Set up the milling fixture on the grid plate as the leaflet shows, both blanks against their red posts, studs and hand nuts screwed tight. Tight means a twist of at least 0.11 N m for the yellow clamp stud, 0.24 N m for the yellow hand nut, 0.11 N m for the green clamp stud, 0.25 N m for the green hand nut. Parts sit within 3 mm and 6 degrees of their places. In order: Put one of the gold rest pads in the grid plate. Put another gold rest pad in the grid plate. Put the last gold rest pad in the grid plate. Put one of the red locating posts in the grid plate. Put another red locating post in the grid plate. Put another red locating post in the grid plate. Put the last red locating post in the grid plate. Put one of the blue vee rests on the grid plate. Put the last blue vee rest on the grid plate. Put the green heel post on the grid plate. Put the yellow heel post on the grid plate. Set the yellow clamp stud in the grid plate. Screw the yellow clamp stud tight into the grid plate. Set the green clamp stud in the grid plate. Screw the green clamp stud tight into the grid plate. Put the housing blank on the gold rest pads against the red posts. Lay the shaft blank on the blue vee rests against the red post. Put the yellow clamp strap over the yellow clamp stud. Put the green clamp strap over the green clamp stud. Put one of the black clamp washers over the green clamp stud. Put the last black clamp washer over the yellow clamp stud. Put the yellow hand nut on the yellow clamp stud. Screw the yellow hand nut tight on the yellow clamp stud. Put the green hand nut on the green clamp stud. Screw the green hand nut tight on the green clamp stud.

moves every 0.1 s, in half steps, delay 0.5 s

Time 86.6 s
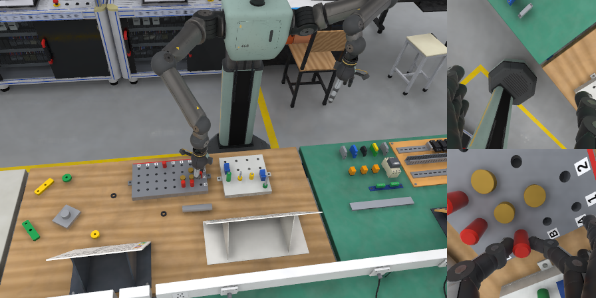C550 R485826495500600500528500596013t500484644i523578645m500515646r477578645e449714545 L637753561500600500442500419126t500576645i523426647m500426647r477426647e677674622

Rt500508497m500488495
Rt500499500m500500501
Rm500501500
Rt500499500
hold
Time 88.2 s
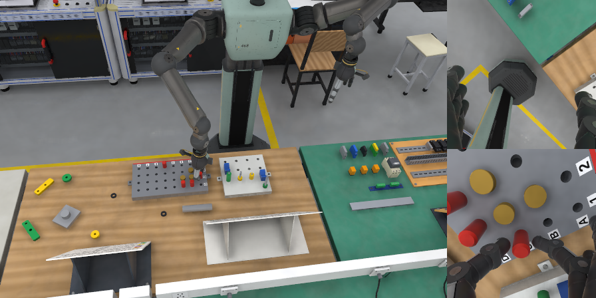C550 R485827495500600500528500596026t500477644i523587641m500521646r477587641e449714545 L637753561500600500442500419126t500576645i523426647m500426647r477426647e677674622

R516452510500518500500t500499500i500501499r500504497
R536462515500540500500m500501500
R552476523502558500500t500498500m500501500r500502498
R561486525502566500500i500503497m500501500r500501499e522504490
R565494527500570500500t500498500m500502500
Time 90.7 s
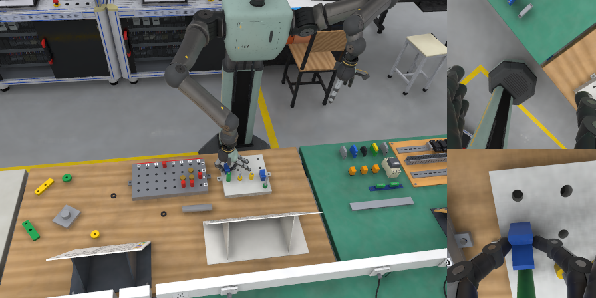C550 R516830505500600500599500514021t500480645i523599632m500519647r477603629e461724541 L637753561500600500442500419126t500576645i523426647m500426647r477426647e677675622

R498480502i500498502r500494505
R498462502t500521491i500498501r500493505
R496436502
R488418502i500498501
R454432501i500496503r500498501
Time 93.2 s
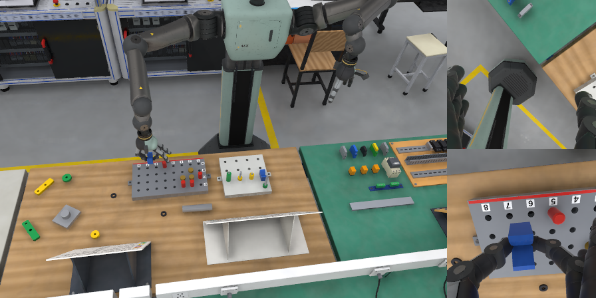C550 R426813504502600500599498514017t500482644i523588641m500517646r477578645e416713571 L637753561500600500442500419126t500576645i523426647m500426647r477426647e677674622

R504504502
hold
hold
hold
hold
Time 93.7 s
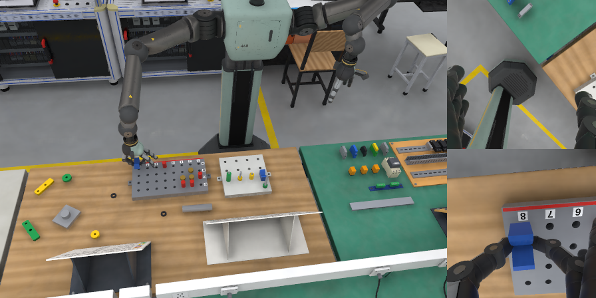C550 R413823504501600501599499515017t500482644i523588641m500517646r477578645e417718570 L637753561500600500442500419126t500576645i523426647m500426647r477426647e677674622

R504496502
hold
hold
hold
R502498504500500498500
R504502504502502496500
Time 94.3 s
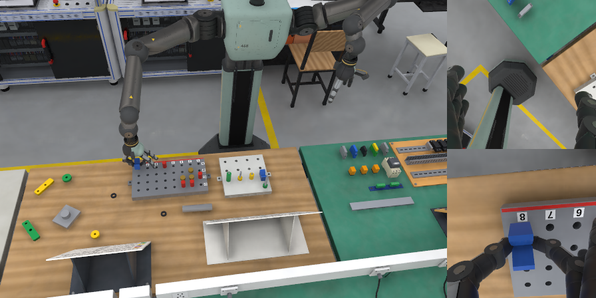C550 R413823504501600500599499515017t500482644i523588641m500517646r477578645e417718570 L637753561500600500442500419126t500576645i523426647m500426647r477426647e677674622

R504506504504502496500
R502506502
R502508504
R502508504
R502508504
R502508502
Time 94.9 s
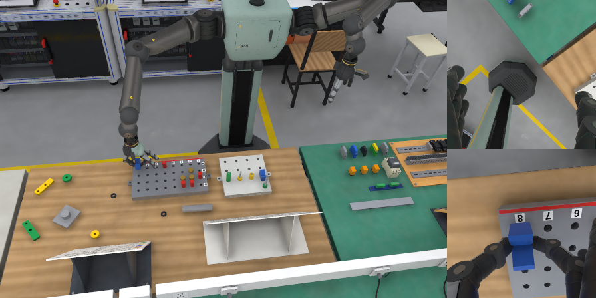C550 R414824504503600501599497514017t500482644i523588641m500517646r477578645e418719570 L637753561500600500442500419126t500576645i523426647m500426647r477426647e677674622

R502508502
R502508502
R502504502
R502500504
hold
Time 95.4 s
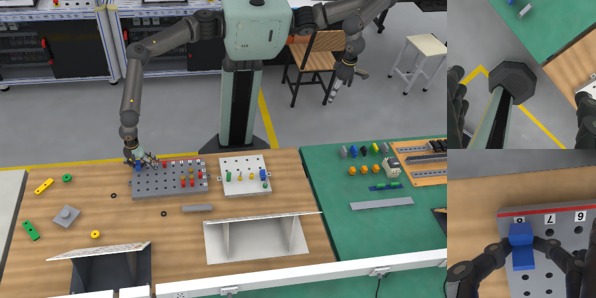C550 R414827504503600502599496514017t500482644i523588641m500517646r477578645e419720568 L637753561500600500442500419126t500576645i523426647m500426647r477426647e677674622

hold
R502498502t500518492m500472486
Rt500508498i500501500m500488496
Rt500499500m500500501
Rm500501500
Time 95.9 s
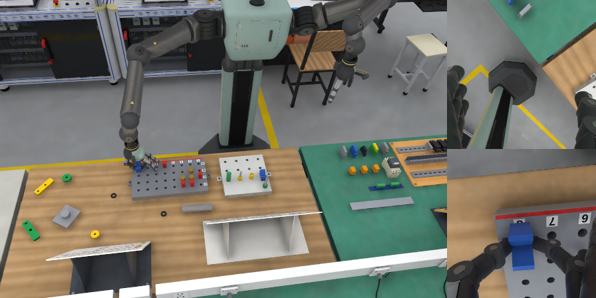C550 R414829504503600502599496514017t500482644i523588641m500517646r477578645e419721568 L637753561500600500442500419126t500576645i523426647m500426647r477426647e677674622

Ri500500501
Rt500500499i500498501m500501499
Rt500499500i500499500m500502500
Rt500496500i500503498m500505500r500506497
Rt500494500i500510493r500513493
Ri500515489r500514492
Rt500497500i500511492r500513492
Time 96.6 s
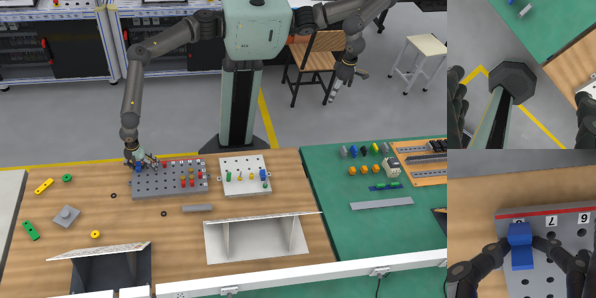C550 R414829504503600502599496514022t500479645i523588640m500519646r477578645e419721567 L637753561500600500442500419126t500576645i523426647m500426647r477426647e677674622

Rt500499500r500511493
Rr500509493
Ri500504496r500506495
R500494502i500504496
R502476502
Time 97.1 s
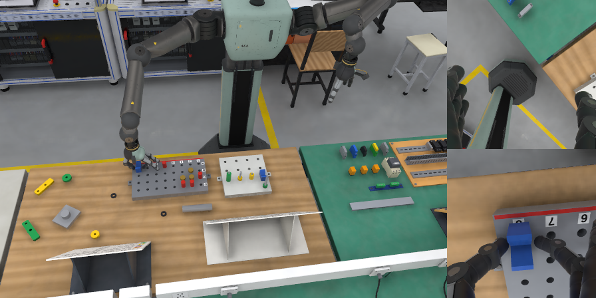C550 R414829504503600502599496514031t500474644i523590639m500523646r477588639e420721567 L637753561500600500442500419126t500576645i523426647m500426647r477426647e677674622

R502452502i500502498r500501499e496472506
R508428502r500501499
R518412504498500498500
R550432503496500498500i500504497
R584468504494500500500m500501500
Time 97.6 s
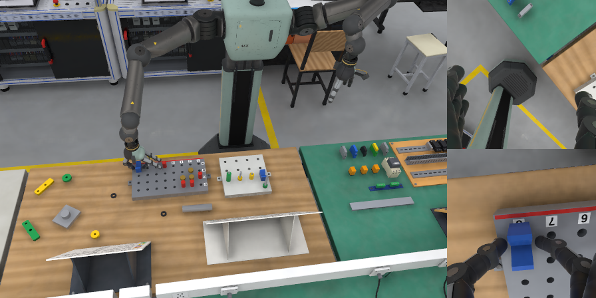C550 R414829504503600502599496514033t500474644i523597634m500524646r477601630e419721568 L637753561500600500442500419126t500576645i523426647m500426647r477426647e677674622

R602488502492500500500i500505496
R606494502490500498500i500504496
R608496502490500498500i500504496e508496490
R604494504490500498500e510494486
R606494504490500498500i500503498e518496478
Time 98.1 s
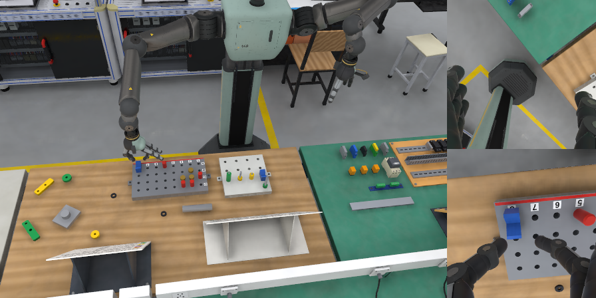C550 R419812504504600500599496514033t500474644i523596635m500524646r477602629e415713573 L637753561500600500442500419126t500576645i523426647m500426647r477426647e677675622

R606496504490500498500
R604494502490500498500i500504497
R604494502490500498500t500499500m500501500
R606496504490500498500i500501499
R604498504490500498500e547496453
